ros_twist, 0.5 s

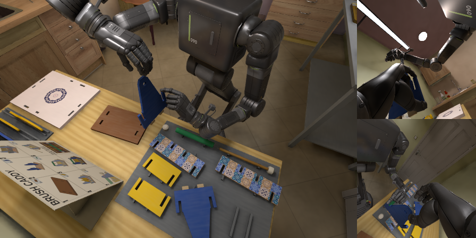R 404 2 386, -4 17 -98, -45 87 18, 46, tips 15 17 124, 21 77 125, 4 78 126, -12 78 122, -28 80 109. L 332 26 201, 26 -95 -17, -4 16 -99, 49, tips 14 -2 124, 15 -86 125, 6 -45 63, -10 -43 56, -22 -42 51. Base. Camera 637 382 720, -42 -39 -82, -67 74 -1

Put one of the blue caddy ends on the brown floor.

right_twist: {linear: {x: -0.005, y: 0.004, z: -0.038}, angular: {x: -0.02, y: 0.00, z: -0.19}}
right_gripper: {position: 0.036}
right_thumb: {thumb_x: 0.000, thumb_y: 0.010, thumb_z: 0.000}
right_index: {index_x: 0.000, index_y: -0.008, index_z: -0.001}
right_middle: {middle_x: 0.000, middle_y: -0.012, middle_z: -0.002}
right_ring: {ring_x: 0.000, ring_y: -0.010, ring_z: 0.000}
right_little: {little_x: 0.000, little_y: -0.011, little_z: 0.000}
left_twist: {linear: {x: 0.000, y: 0.001, z: 0.000}, angular: {x: 0.00, y: 0.00, z: 0.00}}
left_gripper: {position: 0.033}
left_thumb: {thumb_x: 0.000, thumb_y: 0.000, thumb_z: 0.000}
left_index: {index_x: 0.000, index_y: 0.000, index_z: 0.000}
left_middle: {middle_x: 0.000, middle_y: 0.000, middle_z: 0.000}
left_ring: {ring_x: 0.000, ring_y: 0.000, ring_z: 0.000}
left_little: {little_x: 0.000, little_y: 0.000, little_z: 0.000}
cmd_vel: {linear: {x: 0.000, y: 0.000}, angular: {z: 0.000}}
